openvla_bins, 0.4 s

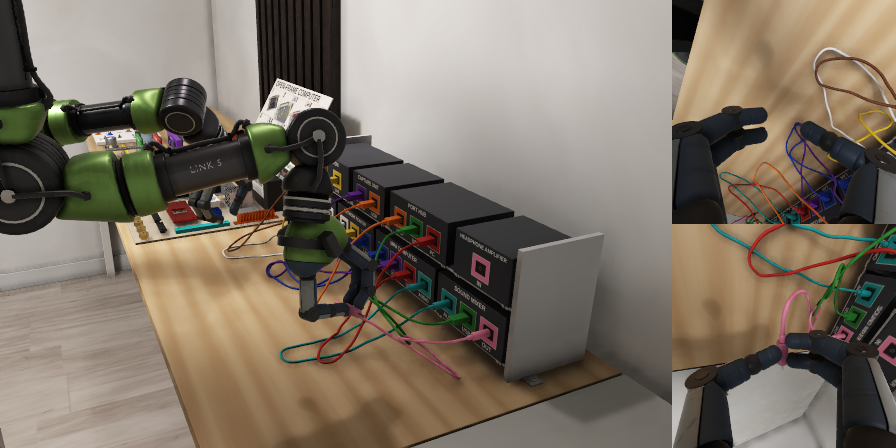R 21 117 825, 43 81 40, 67 -59 46, 3, tips 0 -11 127, 12 10 131, -12 9 131. L -213 -11 1175, 3 94 34, 58 -29 76, 32, tips 0 25 130, 12 -24 131, -12 -24 131. Base. Camera 1305, 0 -93 -36

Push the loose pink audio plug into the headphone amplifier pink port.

160 114 132 97 29 130 0 128 128 128 128 128 128 128 128 128 128 128 128 128 128 128 65 128 128 128 128 128 128 128 128 128 128 128 128
